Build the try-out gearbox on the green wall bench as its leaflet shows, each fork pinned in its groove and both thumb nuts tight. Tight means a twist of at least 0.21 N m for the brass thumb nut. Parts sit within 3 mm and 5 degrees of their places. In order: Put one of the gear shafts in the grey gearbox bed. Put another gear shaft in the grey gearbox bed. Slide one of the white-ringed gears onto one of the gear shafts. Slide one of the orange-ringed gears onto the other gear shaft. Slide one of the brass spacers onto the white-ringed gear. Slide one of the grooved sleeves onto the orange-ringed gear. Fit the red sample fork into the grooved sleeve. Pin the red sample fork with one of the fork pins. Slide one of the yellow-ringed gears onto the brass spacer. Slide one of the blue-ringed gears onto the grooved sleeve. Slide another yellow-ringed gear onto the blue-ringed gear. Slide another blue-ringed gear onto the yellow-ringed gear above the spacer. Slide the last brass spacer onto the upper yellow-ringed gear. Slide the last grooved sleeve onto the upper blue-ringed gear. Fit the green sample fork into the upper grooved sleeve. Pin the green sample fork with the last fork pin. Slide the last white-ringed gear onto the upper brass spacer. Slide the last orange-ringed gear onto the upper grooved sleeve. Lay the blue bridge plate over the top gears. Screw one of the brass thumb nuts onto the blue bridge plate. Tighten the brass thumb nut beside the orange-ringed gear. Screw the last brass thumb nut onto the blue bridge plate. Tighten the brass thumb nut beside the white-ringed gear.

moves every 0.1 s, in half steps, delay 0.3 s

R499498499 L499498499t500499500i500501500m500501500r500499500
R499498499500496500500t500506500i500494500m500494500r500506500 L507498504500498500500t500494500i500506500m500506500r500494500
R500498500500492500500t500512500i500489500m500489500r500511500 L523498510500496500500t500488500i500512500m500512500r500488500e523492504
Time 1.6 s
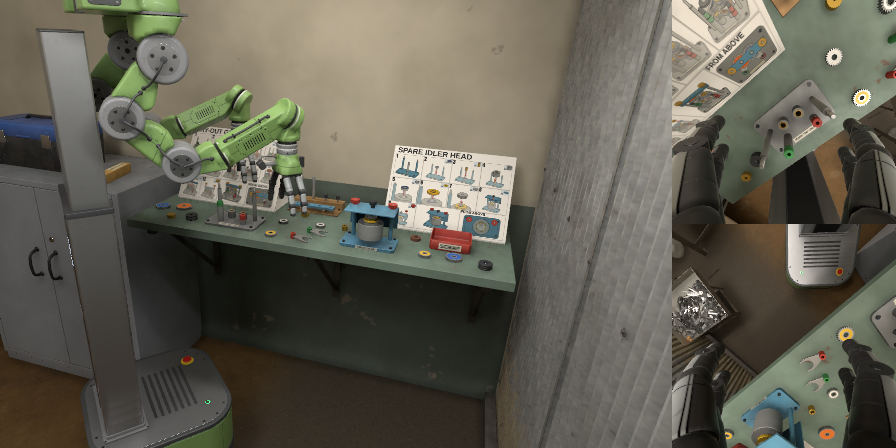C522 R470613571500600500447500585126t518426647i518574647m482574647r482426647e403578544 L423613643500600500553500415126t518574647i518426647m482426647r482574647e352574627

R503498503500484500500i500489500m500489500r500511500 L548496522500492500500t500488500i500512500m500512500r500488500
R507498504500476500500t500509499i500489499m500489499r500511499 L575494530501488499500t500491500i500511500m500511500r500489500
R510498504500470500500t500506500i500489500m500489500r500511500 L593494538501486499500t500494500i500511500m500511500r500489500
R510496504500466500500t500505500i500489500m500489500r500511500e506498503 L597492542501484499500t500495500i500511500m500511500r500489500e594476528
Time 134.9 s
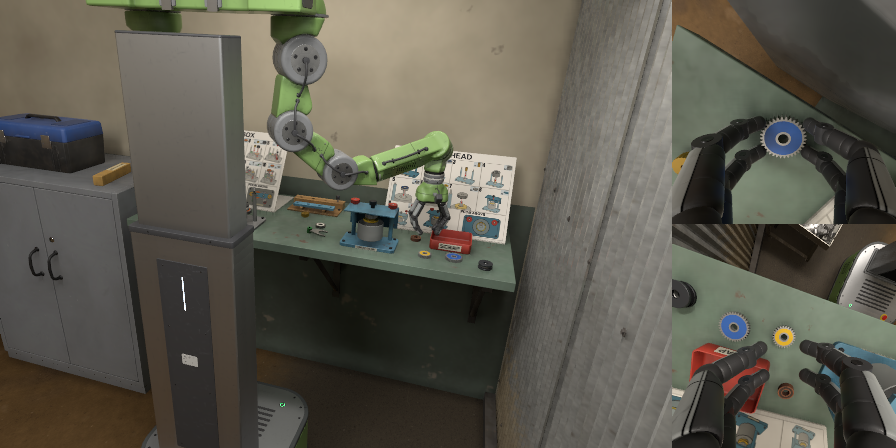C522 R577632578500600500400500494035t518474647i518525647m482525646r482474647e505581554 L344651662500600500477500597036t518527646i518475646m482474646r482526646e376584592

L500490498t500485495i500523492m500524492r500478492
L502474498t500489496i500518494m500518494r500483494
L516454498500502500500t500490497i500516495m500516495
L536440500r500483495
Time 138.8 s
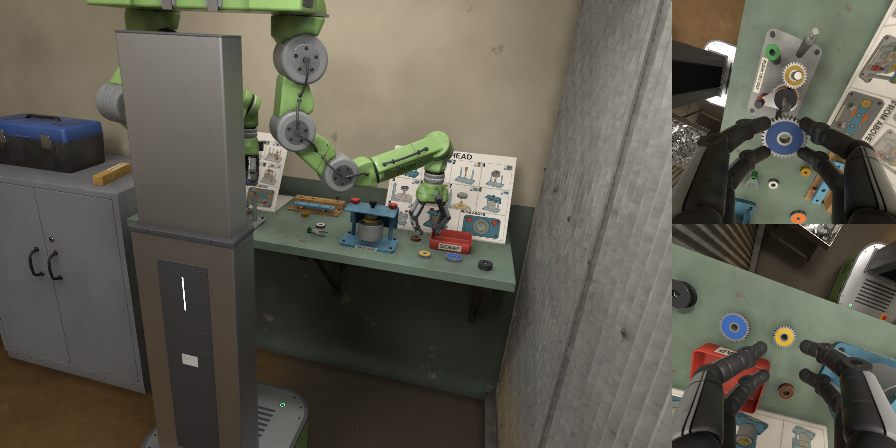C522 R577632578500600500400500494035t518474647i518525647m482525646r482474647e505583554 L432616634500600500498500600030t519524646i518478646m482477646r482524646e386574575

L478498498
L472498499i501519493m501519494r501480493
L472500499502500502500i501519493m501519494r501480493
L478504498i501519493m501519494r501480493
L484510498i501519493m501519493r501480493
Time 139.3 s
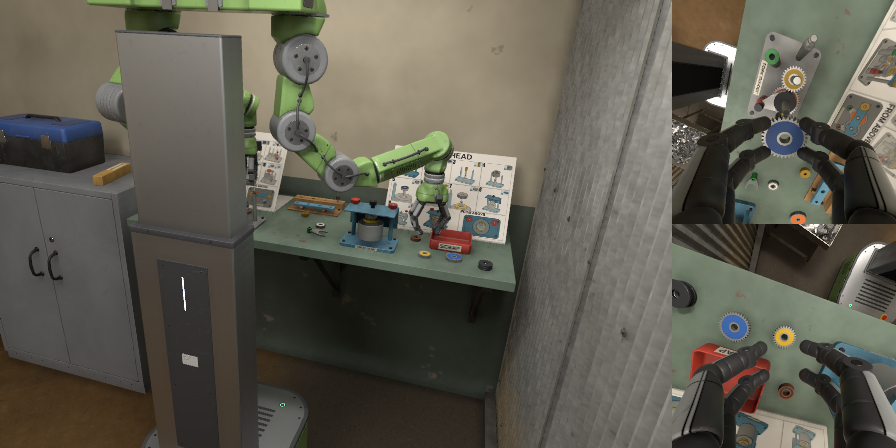C522 R577632578500600500400500494035t518474647i518525647m482525646r482474647e505583554 L429616634500600500498500600030t519524646i518478646m482477646r482524646e385574574

L490512501i501519493m501519493r501480493
L494514501i501519493m501519493r501480493
L498512498i501519493m501518493r501480493
L498510498i501519493m501518493r501480493
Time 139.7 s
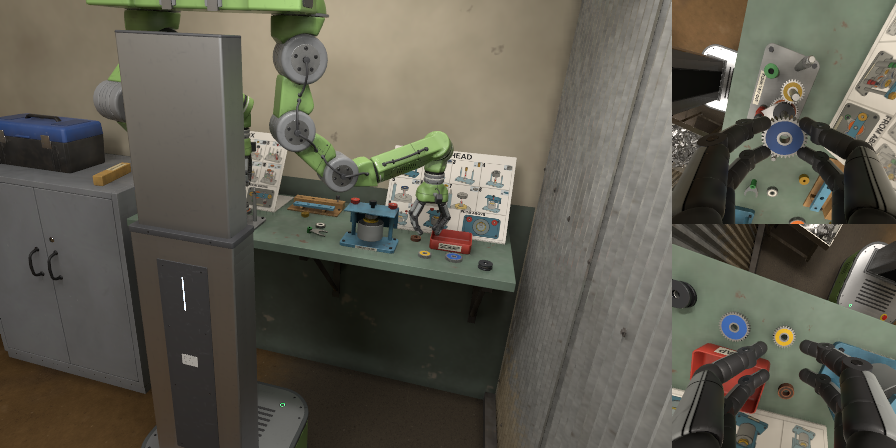C522 R577632578500600500400500494035t518474647i518525647m482525646r482474647e505583554 L425617634500600501498499600030t519524646i518478646m482477646r482524646e384575572

L498512498i501518493m501518493r501480493
L498510498i501519493m501519493r501480492
L498506496i501519493m501519493r501479492
Li501519493m501519493r501479492
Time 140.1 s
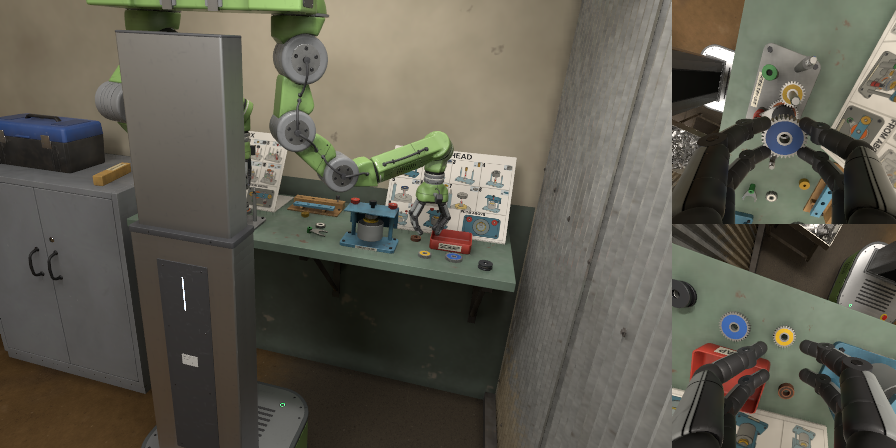C522 R577632578500600500400500494035t518474647i518525647m482525646r482474647e505583554 L425620635499600500498500600030t519524646i518478646m482477646r482524646e384576572

Li501519493m501519494r501479493
Li501519493m501519494r501479493
L498500500i501519493m501519494r501479493
L498510498i502519493m502519493r502479492
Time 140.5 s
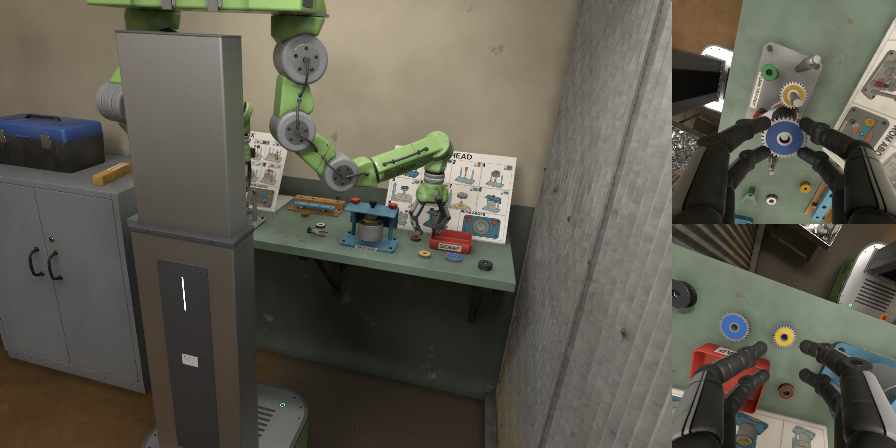C522 R577632578500600500400500494035t518474647i518525647m482525646r482474647e505583554 L425622634500600500498499600030t519524646i518478646m482477646r482524646e383577572

L498522498i502519493m502519493r502479492
Re498490500 L498538498i502519493m502519493r502480492
L498546498i502519493m502519493r502480492
L498542496i502519493m502519493r502480493
L498532498i502519493m502519493r502480493
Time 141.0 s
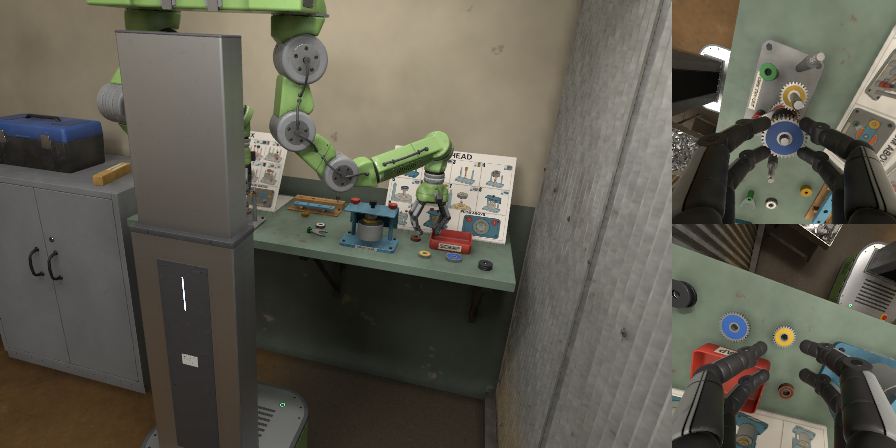C522 R577632578500600500400500494035t518474647i518525647m482525646r482474647e505582554 L425627634499600500498500600030t519524646i518478646m482477646r482524646e383579571

L498522498i502519493m502519493r502479493
L498514498t499491497i501515495m501515495r501484495
Lt500497499i500505499m500505499r500494499
Lt500501500i500499500m500499500r500501500
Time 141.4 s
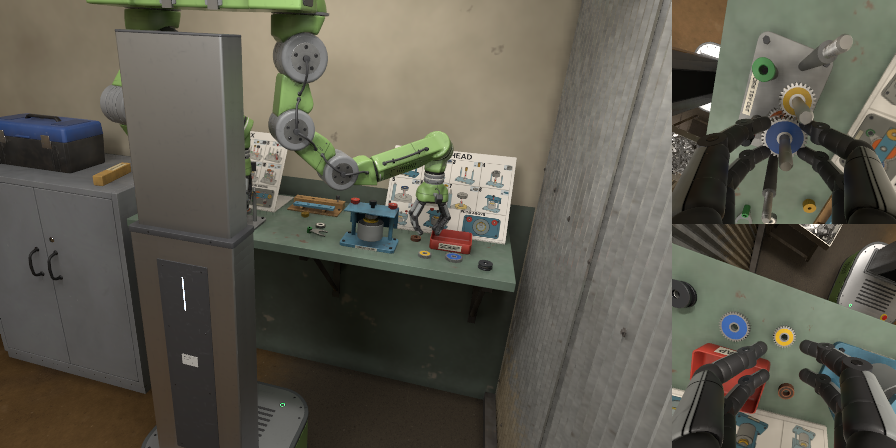C522 R577632578500600500400500494035t518474647i518525647m482525646r482474647e505581554 L425635634499600500498500600030t519524646i518478646m482477646r482524646e383582570

L496500498t500501500i500499500m500499500r500501500
Lt500502500i500499500m500499500r500501500
Lt500502500i500498500m500498500r500502500
Lt500504500i500497500m500497500r500503500
Li500497500m500497500
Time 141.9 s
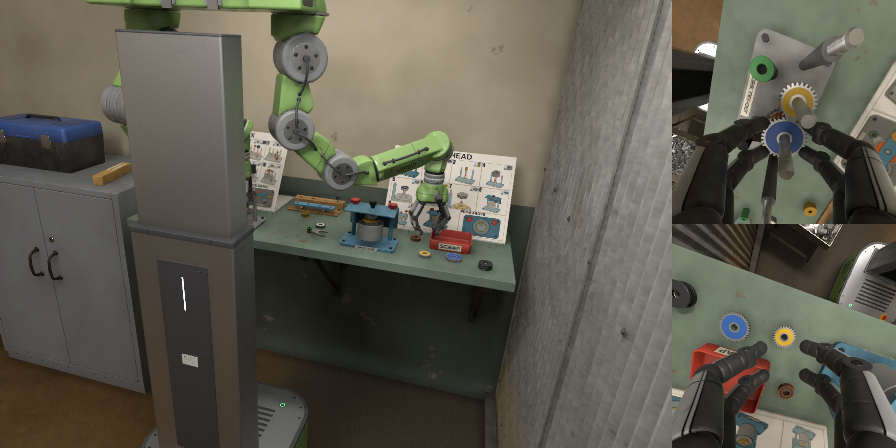C522 R577632578500600500400500494035t518474647i518525647m482525646r482474647e505581554 L425635634500600501498499600035t519527646i518475646m482474646r482526646e383582570

Lt500501500
Li500497500m500498500
Lt500501500m500498500r500501500
Lt500501500
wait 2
R498508498500506500500 L498484498
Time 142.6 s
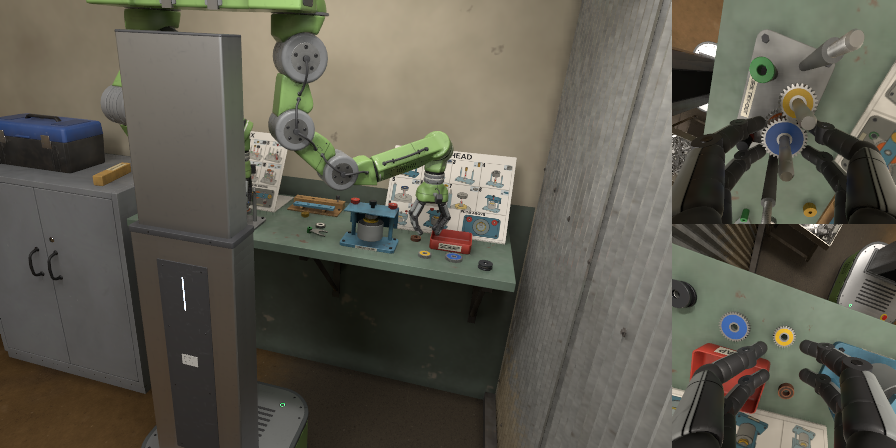C522 R577632578500600500400500494035t518474647i518525647m482525646r482474647e505581554 L425635634500600501498499600043t519530646i518471646m482470646r482529646e383582570

R498520498500510500500 L498464498
R500534498500510500500 L500440498r500501500
R500542498502510500500 L498424500t500498500i500502500m500502500r500498500
R498536498 L495420511498498500500t500493500i500508500m500508500r500492500
R498522498500502498500 L489426525498496500500t500499500i500502500m500502500r500498500
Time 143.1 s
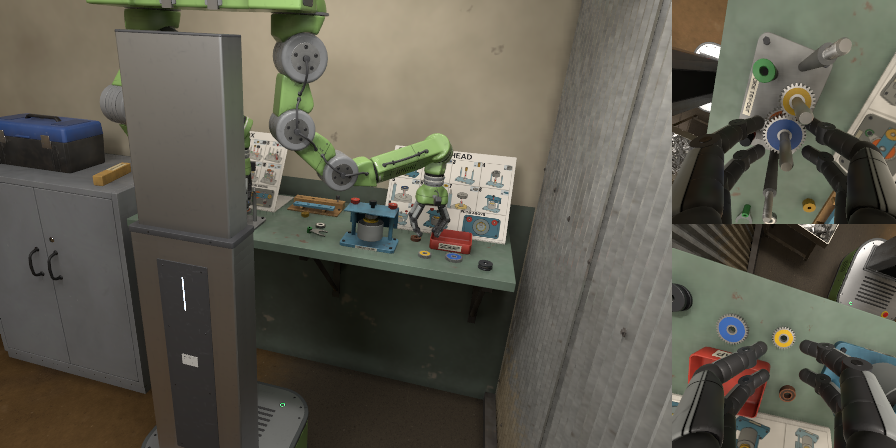C522 R577635578500600500400500499035t518474647i518525647m482525646r482474647e505583554 L425630634500600501498499600043t519530646i518470646m482470646r482530646e383580571

R498510498 L476450555498492500500t500494499i500510498m500510498r500489498
R498504498 L467478580500486500500t500498500i500502500m500502500r500498500
L467494582500486500500t500497501i500504501m500504501r500496501
L472502570500488500500t500497501i500502501m500502501r500499501
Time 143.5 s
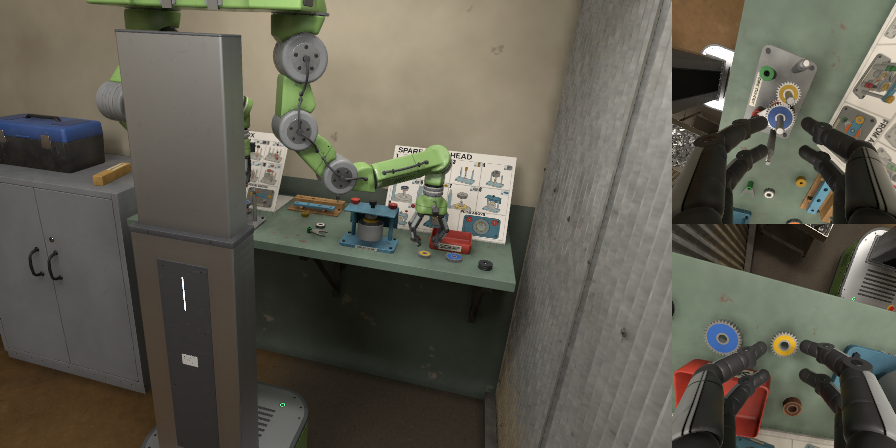C522 R577642578500600500400500502035t518474647i518525647m482525646r482474647e504584554 L424615637500600500497500600034t519526646i518475646m482475646r482525646e385574574

L478508551502492500500t500496501
L481512532502494502500t500495499i500508498m500508498r500492498
L467514528502492502500t500488496i500517494m500517494r500482494
L445514532502490500500t499500500i500499500m500500501r500500501
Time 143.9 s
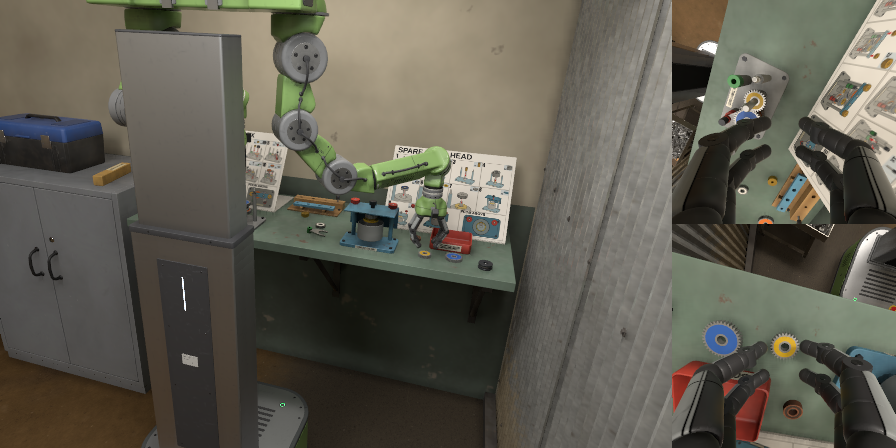C522 R577643578500600500400500503035t518474647i518525647m482525646r482474647e504584553 L418613654500600499487501599028t519523647i518478647m482478647r482522647e390572586

L421510527502488500500i500495502m500495502r500505502
L402504519502486500500t500506502
L395500512500486500500
L394500508500486500500
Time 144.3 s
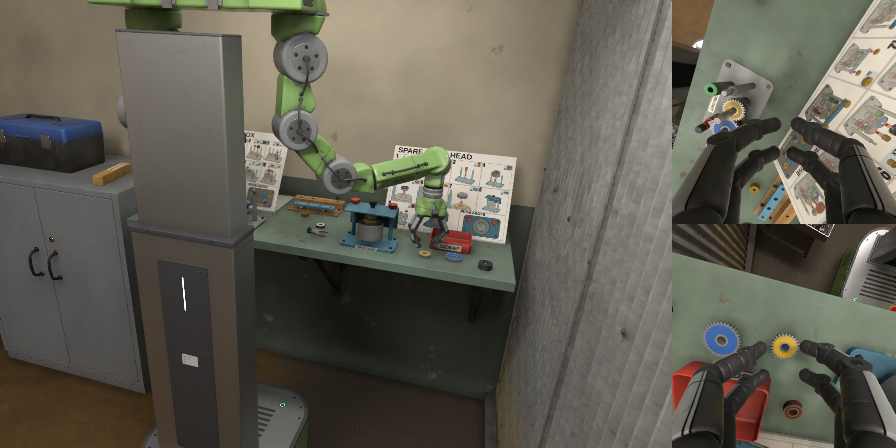C522 R577643578500600500400500502035t518474647i518525647m482525646r482474647e504584553 L410616661500600499481500598008t519514644i518490643m482489643r482510644e389573590

L393500500500484502500i500499500
L394498490500484502500
L395498482500484502500
L397500475500482502500
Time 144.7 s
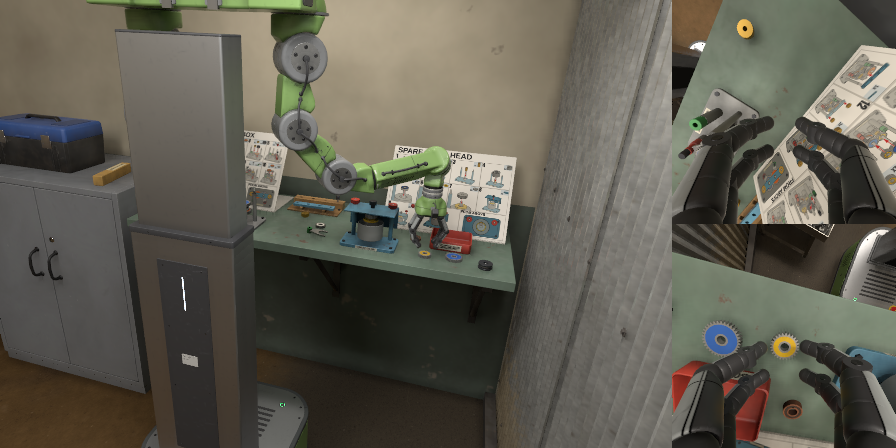C522 R577643578500600500400500502035t518474647i518525647m482525646r482474647e504584553 L389617665501600500471501596023t519520646i518481647m482481647r482519647e385573590

L396500473500482502500
L396498473500484502500
L407498478500486502500
L420500483500486502500
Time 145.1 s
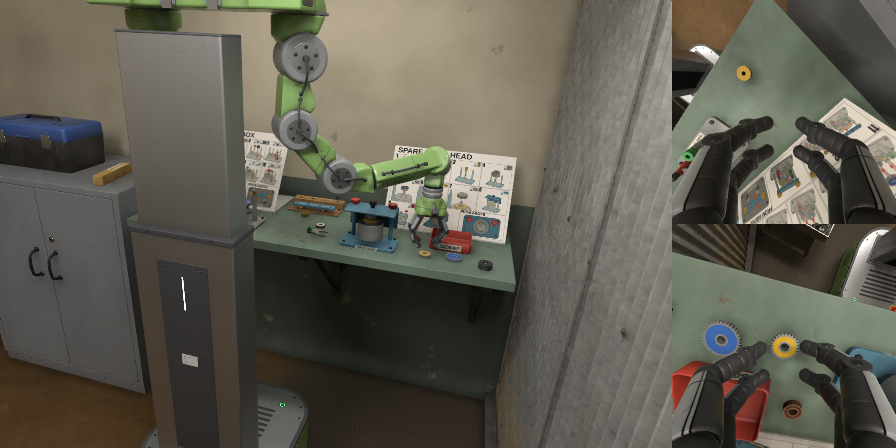C522 R577643578500600500400500502035t518474647i518525647m482525646r482474647e504584553 L363617661501600500457500590023t519520646i518480647m482481647r482519647e380572588

L437500493500490502500
L454498501500494502500
L453500497500494502500
L444500488500490500500
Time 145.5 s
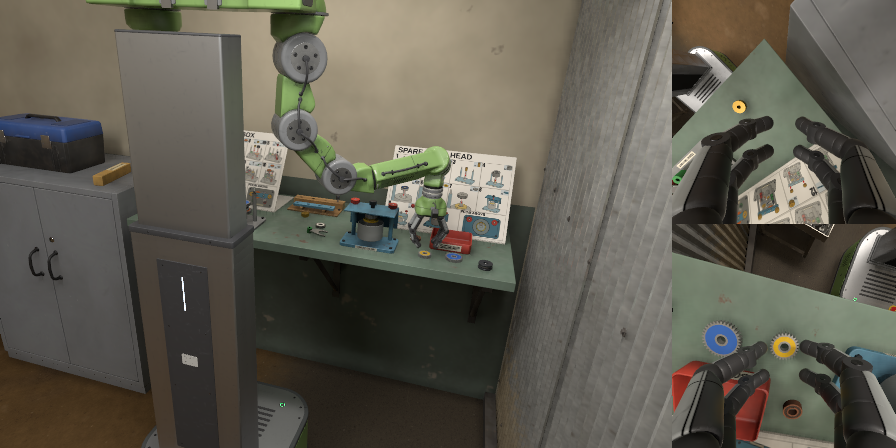C522 R577643578500600500400500502035t518474647i518525647m482525646r482474647e504584553 L344617657501600500448500585023t519520646i518480647m482481647r482519647e376572590

L430498468500486500500
L420498447500484502500
L418498433500482502500
L421498426500482500500
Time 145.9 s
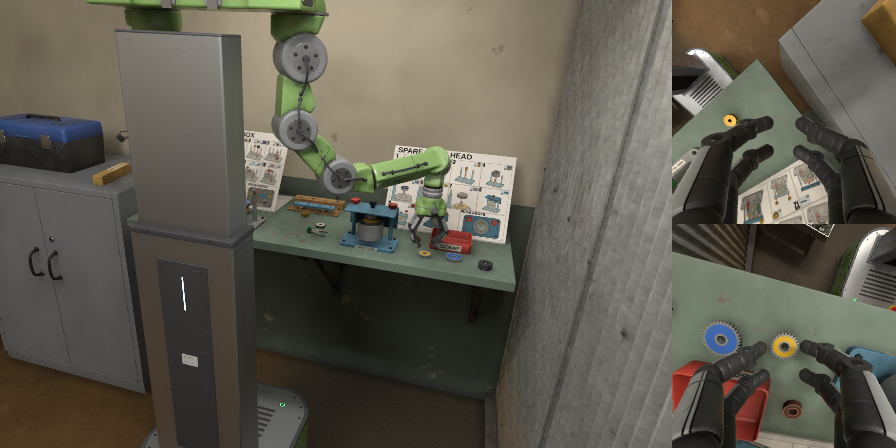C522 R577643578500600500400500502035t518474647i518525647m482525646r482474647e504584553 L335617657501600500443500582023t519520646i518480647m482481647r482519647e373571592

L427500424500482500500
L431502419498482502500
L435506419498480502500
L441516420498480500500
